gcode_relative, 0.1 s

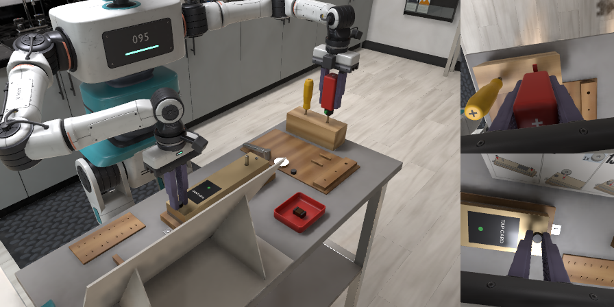R 447 -118 74, 0 0 -100, 7 -100 0, 16. L 445 464 144, 0 1 -100, 100 8 0, 42. Base. Camera 1088 -489 696, -64 53 -55, 65 76 -2

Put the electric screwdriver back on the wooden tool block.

T1 G91 G1 X0.0 Y0.0 Z0.0 A0.0 B0.0 C0.0 S0.0
T2 G91 G1 X0.2 Y0.1 Z-1.1 A-0.1 B0.2 C0.0 S55.9
